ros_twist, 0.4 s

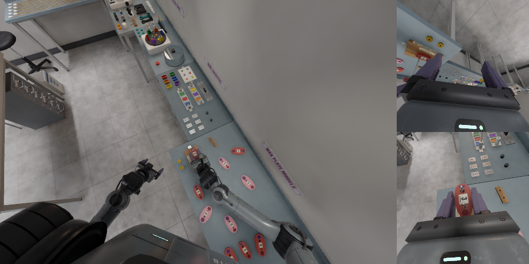R 375 95 174, 59 56 -59, 71 -71 4, 40. L 230 292 183, 44 5 -90, 19 97 15, 94. Base. Camera 213 18 984, 34 11 -93, 32 -95 0

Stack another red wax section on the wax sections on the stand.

right_twist: {linear: {x: 0.004, y: 0.002, z: -0.111}, angular: {x: 0.01, y: 0.12, z: 0.00}}
right_gripper: {position: 0.030}
left_twist: {linear: {x: 0.000, y: 0.000, z: 0.000}, angular: {x: 0.00, y: 0.00, z: 0.00}}
left_gripper: {position: 0.094}
cmd_vel: {linear: {x: 0.000, y: 0.000}, angular: {z: 0.000}}
